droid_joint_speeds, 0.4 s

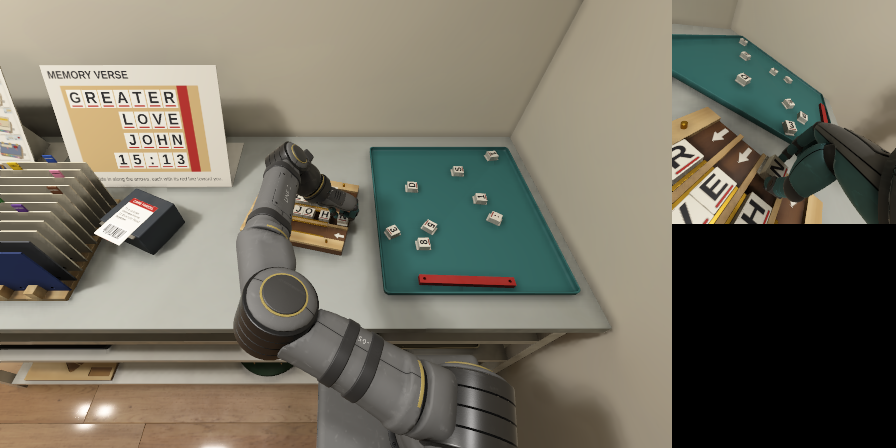R joints -74 71 -77 80 31 82 111, 486 139 45, 16 -4 -99, -24 -97 0, 12, tips 13 21 104, 13 54 105, 6 37 53. Torso joints 449. Base. Head 0 53. Camera 14 160 633, 61 0 -79, 0 -100 0

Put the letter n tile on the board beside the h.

[0.32, 0.00, 0.15, -0.36, -0.01, 0.30, -0.15, 1.00, 0.000, 0.000, 0.000, 0.000, 0.000, 0.000, 0.000, 0.000, 0.000, 0.000, 0.000, 0.000, 0.000, 0.00, 0.00]
